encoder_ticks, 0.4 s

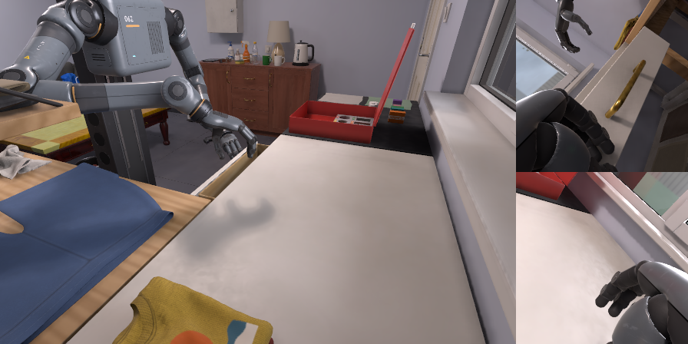R joints 13 60 -31 116 42 -44 21, 574 -226 879, 15 8 -99, 88 44 17, 61, tips 16 8 123, 27 85 124, 6 86 124, -16 86 121. L joints -10 43 -51 102 50 13 -43, 406 103 673, 56 -28 -78, -44 69 -57, 11, tips 16 -33 124, 25 -60 125, 6 -61 125, -14 -60 121. Torso joints 662. Base. Camera 901 -874 1199, -33 82 -47, 93 37 0
2193,2728,1698,3365,2522,1545,2290,61,16,8,123,27,85,124,6,86,124,-16,86,121,1930,2542,1470,3213,2614,2201,1555,11,16,-33,124,25,-60,125,6,-61,125,-14,-60,121,662,0,0,2048

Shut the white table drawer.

2195,2726,1696,3362,2522,1545,2289,62,16,8,123,27,85,124,6,86,124,-16,86,121,1969,2516,1469,3163,2622,2236,1575,11,16,-33,124,25,-60,125,6,-60,124,-14,-65,121,663,0,0,2048
